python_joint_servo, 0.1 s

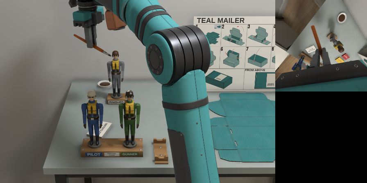R joints 12 14 72 -1 97 151, 768 -157 254, -7 0 -100, 29 -96 -2, 10. Base. Camera -282 534 718, 67 -58 -46, -65 -76 0
arm.servo_j([0.214, 0.250, 1.265, -0.018, 1.692, 2.630])
arm.gripper.move(0.010)
base.move(0.000, 0.000, 0.000)

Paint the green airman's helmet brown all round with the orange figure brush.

arm.servo_j([0.239, 0.335, 1.191, 0.005, 1.606, 2.413])
arm.gripper.move(0.000)
